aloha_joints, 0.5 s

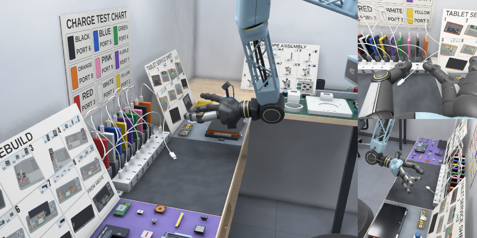R joints -14 66 -17 135 17 -93 112, 678 -102 151, 95 -25 -20, -25 -97 0, 26, tips 0 -26 176, 30 123 158, 0 24 178, -30 122 159. Torso joints 597. Base. Camera 640 1054 574, 7 -93 -36, -100 -8 1
[-0.243, 1.161, -0.303, 2.362, 0.294, -1.623, 1.951, 0.17, 0.000, -0.026, 0.176, 0.030, 0.123, 0.158, 0.000, 0.024, 0.178, -0.030, 0.122, 0.159, 0.597, 0.000, 0.000, 0.000]

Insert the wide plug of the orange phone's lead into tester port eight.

[-0.270, 1.044, -0.299, 2.422, 0.150, -1.278, 1.911, 0.17, 0.000, -0.026, 0.176, 0.030, 0.124, 0.157, 0.000, 0.024, 0.178, -0.030, 0.125, 0.157, 0.597, 0.000, 0.000, 0.000]
